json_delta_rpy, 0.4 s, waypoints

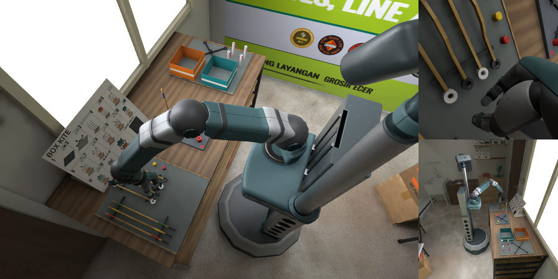R 457 300 84, -44 41 -80, 9 -87 -49, 6, tips 15 32 124, 15 62 126, 6 44 74. Base. Camera 105 450 1076, 23 -42 -88, -91 -42 -3

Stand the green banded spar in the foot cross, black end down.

{"arm": {"position": {"x": -15.6, "y": 88.6, "z": -23.7}, "rotation": {"roll": -15.5, "pitch": 11.5, "yaw": -1.1}, "thumb": {"thumb_x": 0.0, "thumb_y": 1.0, "thumb_z": 0.0}, "index": {"index_x": -0.2, "index_y": -0.1, "index_z": 0.0}, "middle": {"middle_x": 0.0, "middle_y": 0.0, "middle_z": 0.1}}}
